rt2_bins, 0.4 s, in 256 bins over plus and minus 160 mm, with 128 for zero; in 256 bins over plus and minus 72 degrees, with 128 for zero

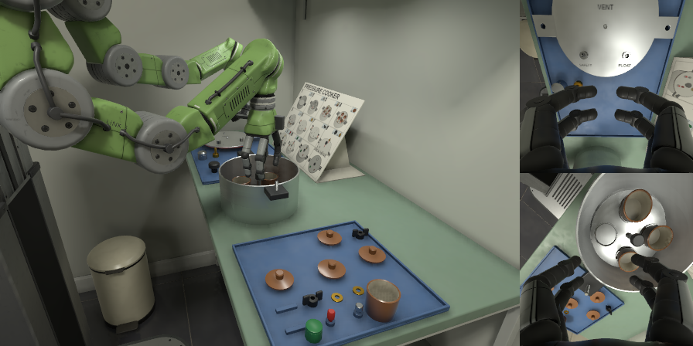R 456 16 152, 0 1 -100, 67 74 1, 72, tips 18 -44 146, 18 44 147, -18 44 146, -18 -44 146. L 503 530 146, 0 0 -100, 100 -1 0, 24, tips 18 20 131, 18 -20 131, -18 -20 131, -18 20 131. Base. Camera 225 -689 465, 28 87 -41, 95 -31 -1

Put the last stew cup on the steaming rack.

0 150 44 128 128 128 129 108 128 128 128 128 128 128 128 128 128 128 128 128 128 128 128 128 128 128 206 128 128 128 128 128 128 128 128 128 128 128 128 128 128 128
